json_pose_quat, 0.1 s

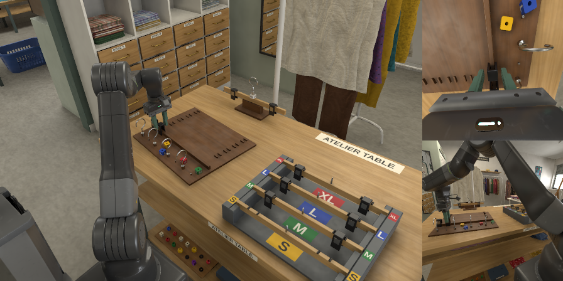R 557 395 56, 0 0 -100, -99 17 0, 38. Base. Camera -177 -564 834, 59 54 -59, 65 -76 -5
{"arm": {"position": [0.557, 0.395, 0.056], "rotation": [0.000, 0.645, -0.765, 0.001], "gripper": 0.038}, "base": [0.000, 0.000, 0.000]}

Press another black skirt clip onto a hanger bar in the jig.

{"arm": {"position": [0.557, 0.396, 0.052], "rotation": [0.000, 0.645, -0.764, 0.001]}}
